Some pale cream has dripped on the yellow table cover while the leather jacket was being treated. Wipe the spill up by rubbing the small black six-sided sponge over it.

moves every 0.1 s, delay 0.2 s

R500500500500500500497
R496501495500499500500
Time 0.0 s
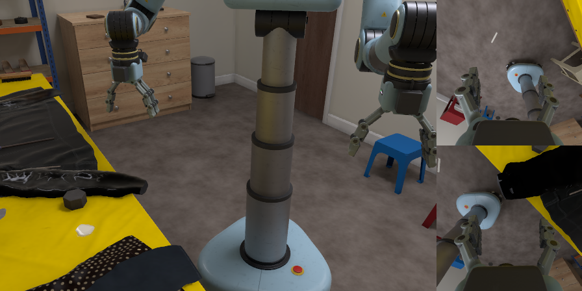C527 R440596487499600500402499522104e436545567 L576581399500600500402500521104e592551473

R488503488500498500492
R480505479500497500500
R473506472500496500493
R469507467500496500500
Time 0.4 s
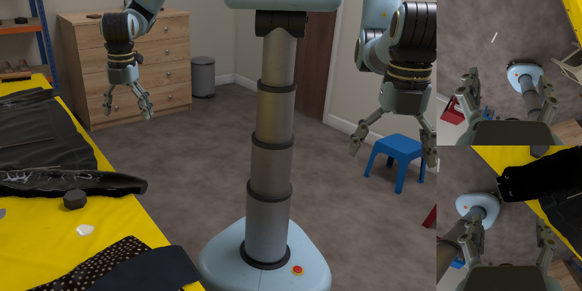C527 R437597484499600500402499520095e436545564 L576581399500600500402500521104e592551473

R467508465500496500493
R466508465499497501500
R466507465499497501495
R468507466499496501500
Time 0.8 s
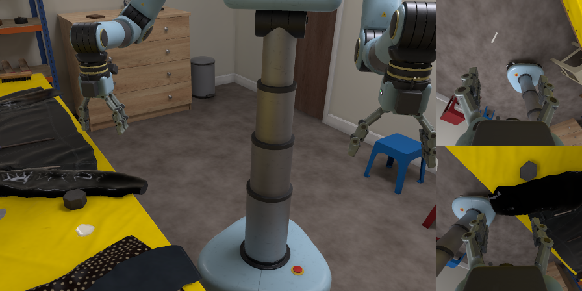C527 R423601469501600501401501514082e435548550 L576581399500600500402500521104e592551473

R471507468499496501500
R475505474499497501497
R481503481500497501500
R488502489500497501500
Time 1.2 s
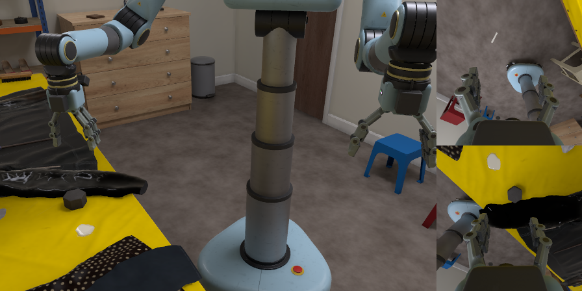C527 R410604455501600500400501509076e436548533 L576581399500600500402500521104e592551473

R496501495
hold
R500499501499500501500
hold
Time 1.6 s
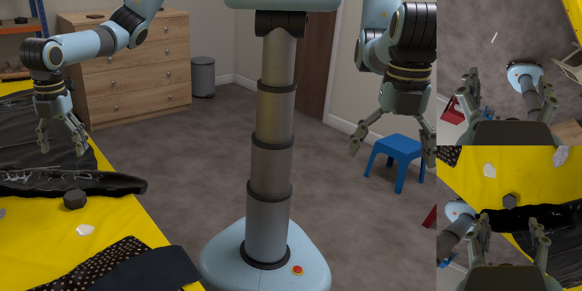C527 R406605451501600501400501506075e436547525 L576581399500600500402500521104e592551473

hold
R500502500 L500502500
R500508500e500509499 L500509500e500509500
R500516500e500518500 L500517501e500518500
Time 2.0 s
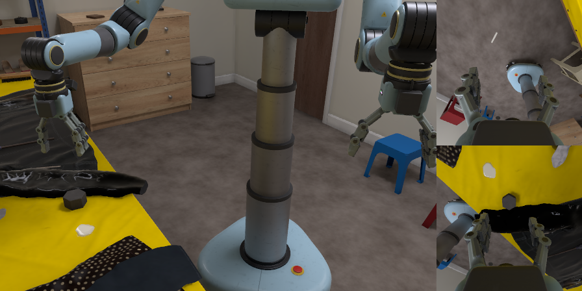C527 R406605451500600500400500506075e436547526 L576581399500600500402500521104e592551473

R500523500e501523500 L500523501e500523501
R500527500e502523499 L500526500e500523502
R500526500e502522499 L500526500e500522501
R500521500e500521500 L500522500e500521500
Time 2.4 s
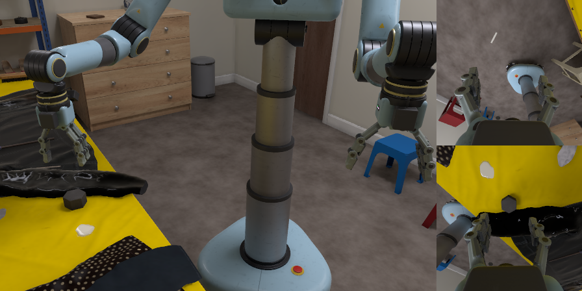C527 R406613451500600500400500506075e436553525 L576589399500600500402500521104e592557473

R500518500e499520501 L500519500e500521500
R500519501e500521501 L500521501e500522500
R500519501e499521501 L501522501e500522500
R500515500e498520501 L501517501e500521499
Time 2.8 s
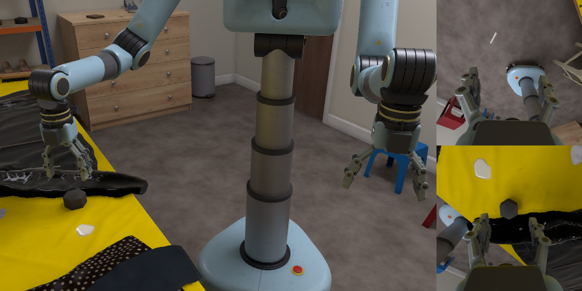C527 R406623451500600500400500506075e436562525 L576599399500600500402500521104e592567473

Re498513501 L500508501e500513498
hold
hold
hold
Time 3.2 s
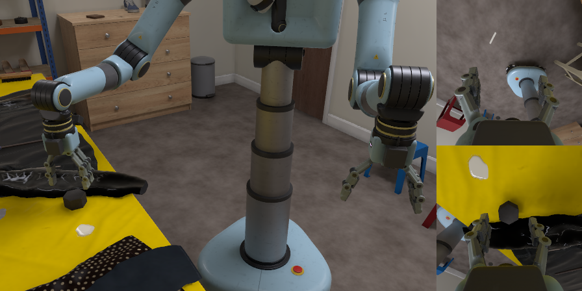C527 R406628451500600500400500506075e435570526 L576605399500600500402500521104e592575473

hold
R501508501500500500497
R502516501500500500493
R502521501
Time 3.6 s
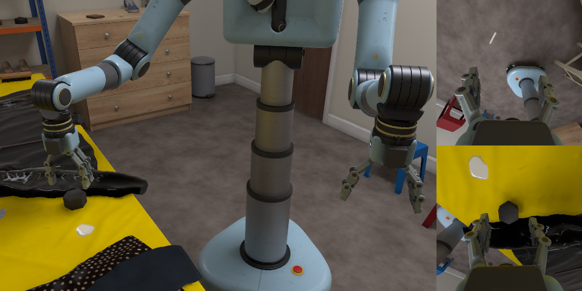C527 R406628451500600500400500506075e435570526 L576605399500600500402500521104e592575473

R502522501
R501519502500501500500
R501514502
R501507501
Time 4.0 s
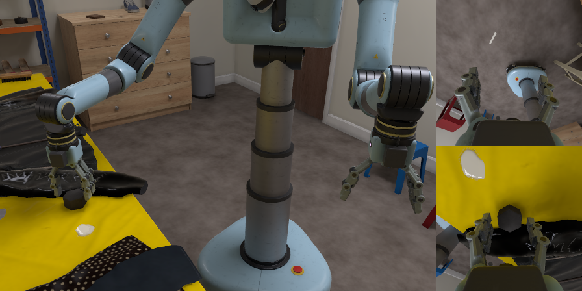C527 R407637451500600500400500506068e438572525 L576605399500600500402500521104e592575473

hold
hold
R500499500500500501461
hold
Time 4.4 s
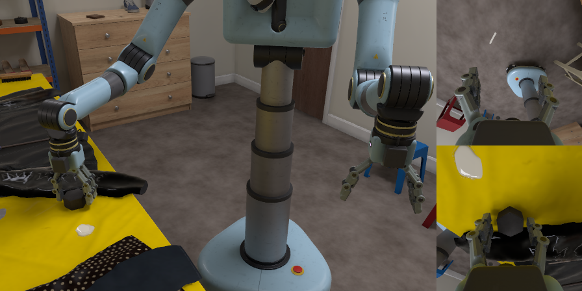C527 R407640452500600500400500506068e439572524 L576605399500600500402500521104e592575473

hold
hold
hold
hold
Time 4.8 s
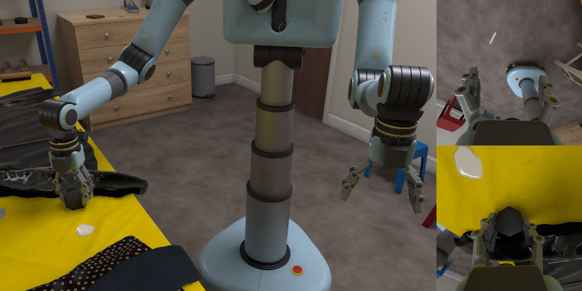C527 R407640452499600500400499506043e439572524 L576605399500600500402500521104e592575473

hold
hold
R500490500
R502480496
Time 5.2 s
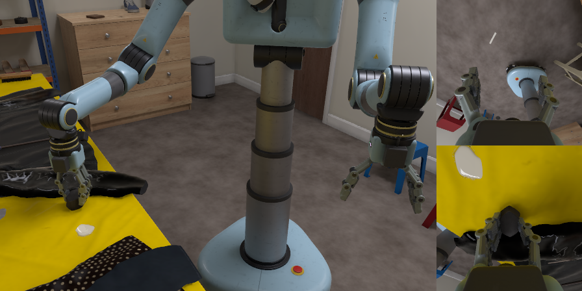C527 R407640452499600500400499506030e439572524 L576605399500600500402500521104e592575473

R509482483
R516491471
R518504469 L501500499
R515513474
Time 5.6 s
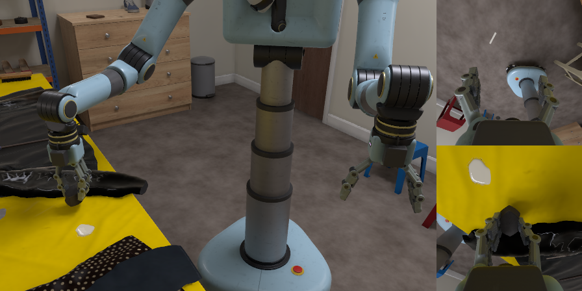C527 R409633447499600500400499506030e439572523 L576605399500600500402500521104e592575473

R508517485
R502516495
R500510501
R500504501
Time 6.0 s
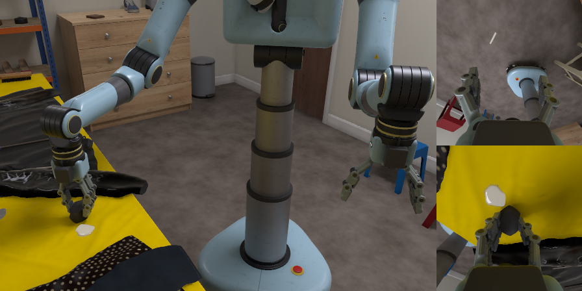C527 R414639438500600501400500506030e446572511 L576605399500600500402500521104e592575473

hold
hold
R501501499
R506501491
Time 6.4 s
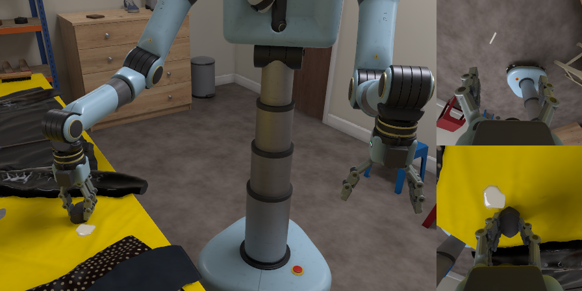C527 R414640438500600500400500506030e447572510 L576605399500600500402500521104e592575473

R511501482
R515501474
R516501470
R516501471
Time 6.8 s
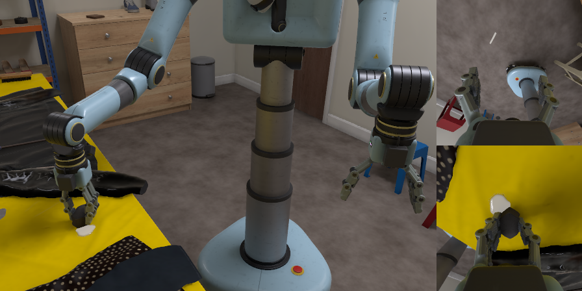C527 R417641433499600500400499506030e448571506 L576605399500600500402500521104e592575473

R514500478
R510500496
R504501515
R494501527
